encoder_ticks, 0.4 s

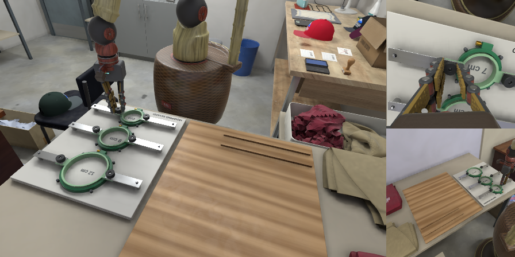R joints 5 2 42 112 0 24 139, 432 -34 62, 0 0 -100, -59 81 0, 22. Torso joints 214. Base. Camera 832 615 559, -62 -45 -64, -61 79 4
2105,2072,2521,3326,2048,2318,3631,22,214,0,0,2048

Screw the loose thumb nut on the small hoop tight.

2104,2071,2520,3326,2046,2319,3677,33,214,0,0,2048
